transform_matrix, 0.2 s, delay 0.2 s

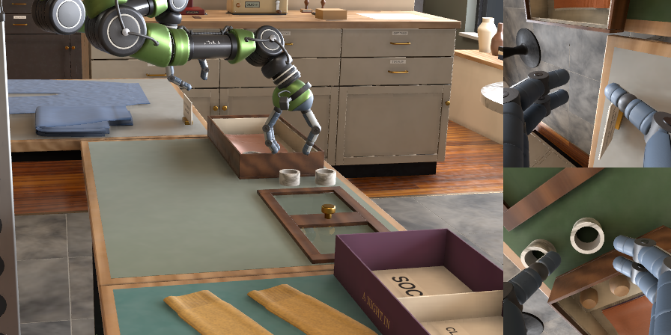R 544 -178 87, 0 0 -100, -87 50 0, 52, tips 0 -35 145, 12 34 147, -12 34 146. L 459 358 153, 56 -6 -83, -82 9 -56, 35, tips 0 27 146, 12 -26 146, -12 -26 146. Base. Camera -121 -1893 545, 31 91 -27, 95 -31 2
right matrix: -0.499 -0.867 -0.002 0.544 -0.867 0.499 0.000 -0.178 0.001 0.002 -1.000 0.087; gripper: 0.052; thumb: 0.000 -0.035 0.145; index: 0.012 0.034 0.147; middle: -0.012 0.034 0.146
left matrix: -0.106 -0.821 0.562 0.459 -0.994 0.088 -0.058 0.358 -0.002 -0.565 -0.825 0.153; gripper: 0.035; thumb: 0.000 0.027 0.146; index: 0.012 -0.026 0.146; middle: -0.012 -0.026 0.146
base: 0.000 0.000 0.000

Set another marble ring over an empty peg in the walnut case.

right matrix: -0.496 -0.868 -0.003 0.545 -0.868 0.496 -0.001 -0.179 0.002 0.002 -1.000 0.076; gripper: 0.053; thumb: 0.000 -0.036 0.146; index: 0.012 0.035 0.147; middle: -0.012 0.034 0.147
left thumb: 0.000 0.026 0.146
